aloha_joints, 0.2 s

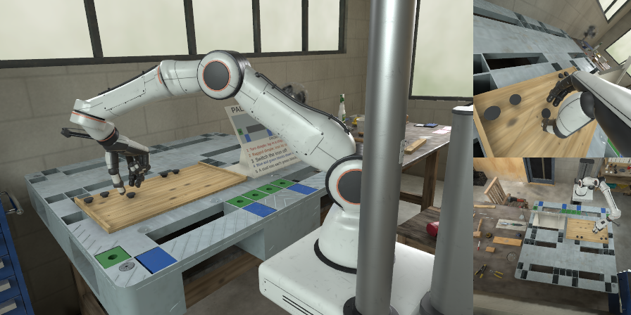R joints -29 45 62 -65 89 74, 747 227 1035, 1 0 -100, 51 -86 0, 45, tips 21 34 177, 34 99 178, 9 100 178, -14 57 94, -31 56 85. Torso joints 573. Base. Camera -249 589 1396, 73 -62 -28, -66 -75 -6
[-0.502, 0.792, 1.086, -1.128, 1.552, 1.286, 0.33, 0.021, 0.034, 0.177, 0.034, 0.099, 0.178, 0.009, 0.100, 0.178, -0.014, 0.057, 0.094, -0.031, 0.056, 0.085, 0.573, 0.000, 0.000, 0.000]

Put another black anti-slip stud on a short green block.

[-0.501, 0.791, 1.089, -1.128, 1.548, 1.290, 0.33, 0.022, 0.033, 0.177, 0.034, 0.099, 0.178, 0.009, 0.099, 0.178, -0.014, 0.057, 0.093, -0.030, 0.056, 0.085, 0.573, 0.000, 0.000, 0.000]
